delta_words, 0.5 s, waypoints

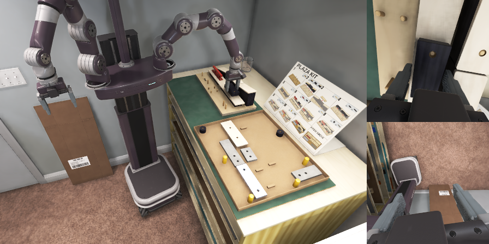R -527 568 747, 0 100 0, -88 0 -47, 94. L 304 819 1254, 0 100 0, 96 0 28, 61. Base. Camera 919, -1 66 75, 100 2 0

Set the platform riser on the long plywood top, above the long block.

R right 0 L up 13 tipaway 0 close 4 B500500500
